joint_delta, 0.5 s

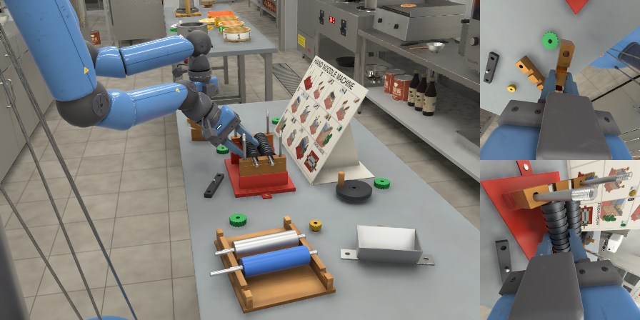R joints -38 9 74 -40 -58 -25, 553 -8 87, 69 -17 -71, 69 -17 71, 36. L joints 0 11 86 0 -97 -69, 503 213 104, 0 0 -100, -94 -35 0, 19. Torso joints 831. Base. Camera 103 -1089 600, 33 84 -42, 92 -38 -4

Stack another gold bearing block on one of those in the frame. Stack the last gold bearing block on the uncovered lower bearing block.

R500499501499500500515 L500499504500498500481 B500500500
